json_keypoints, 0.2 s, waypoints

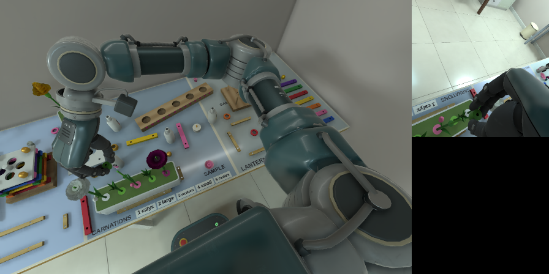R 338 120 246, -1 -3 -100, -57 82 -2, 9, tips 15 32 125, 24 56 126, 6 55 125, -10 41 61, -21 40 55. Base. Head -26 60. Camera 114 -31 618, 44 -21 -87, -43 -90 0
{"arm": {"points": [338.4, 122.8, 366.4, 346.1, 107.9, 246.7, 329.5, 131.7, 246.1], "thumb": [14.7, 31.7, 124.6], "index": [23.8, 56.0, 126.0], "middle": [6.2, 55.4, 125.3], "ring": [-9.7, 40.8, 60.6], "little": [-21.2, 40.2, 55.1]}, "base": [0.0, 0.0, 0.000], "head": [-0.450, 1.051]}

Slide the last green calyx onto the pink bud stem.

{"arm": {"points": [333.9, 116.6, 347.2, 339.1, 105.4, 227.4, 327.6, 121.8, 227.1], "thumb": [15.7, 37.9, 123.2], "index": [23.3, 52.7, 124.8], "middle": [6.1, 53.3, 124.3], "ring": [-9.8, 40.9, 60.3], "little": [-20.9, 40.2, 55.2]}, "base": [0.2, -0.2, 0.000], "head": [-0.460, 1.039]}
